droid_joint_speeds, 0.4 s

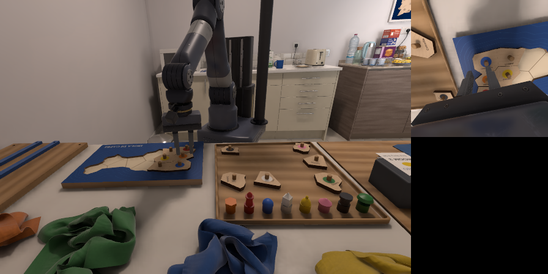R joints -8 30 92 0 58 -28, 480 55 879, 0 -1 -100, 58 -81 0, 31. Torso joints 421. Base. Camera 944 394 1170, -80 -45 -40, -47 88 -4

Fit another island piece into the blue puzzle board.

[-0.53, 0.13, -0.20, 0.01, 0.05, 0.55, 0.72, 0.000, 0.000, 0.000, 0.000]
